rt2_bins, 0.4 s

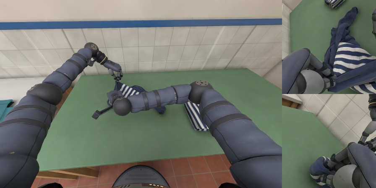R 491 168 73, 30 17 -94, 82 47 34, 0, tips 17 40 125, 23 56 127, 3 53 126, -12 47 122, -27 49 109. L 651 163 125, 0 -1 -100, 0 100 -1, 0, tips 15 -44 125, 22 -52 126, 4 -53 127, -12 -47 122, -27 -49 109. Head 0 46. Camera 131 0 521, 70 0 -72, 0 -100 0

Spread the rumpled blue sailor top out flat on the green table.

0 137 112 172 130 125 114 255 128 128 128 128 128 128 128 128 128 128 128 128 128 128 128 138 130 158 114 127 155 254 128 128 128 128 128 128 128 128 128 128 128 128 128 128 128 128 128
